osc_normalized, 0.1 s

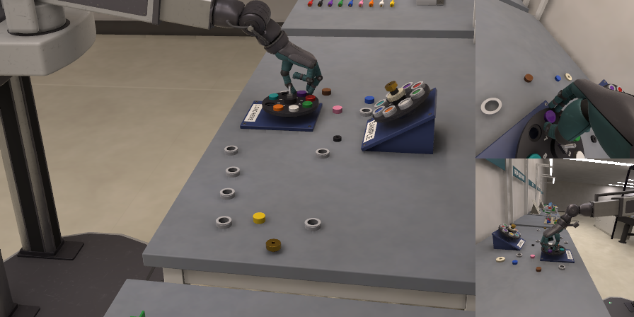R 730 35 62, 0 0 -100, 96 29 -1, 28, tips 15 26 122, 24 68 123, 7 70 123, -8 30 72, -18 31 64. Base. Camera 1008 -1847 831, -21 87 -45, 98 20 -7

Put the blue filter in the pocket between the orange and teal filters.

[0.052, 0.020, 0.066, 0.000, 0.000, 0.000, 0.32, 0.000, 0.000, 0.000, 0.000, 0.000, 0.000, 0.000, 0.000, 0.000, 0.000, 0.000, 0.000, -0.004, 0.003, 0.009, 0.000, 0.000, 0.000]
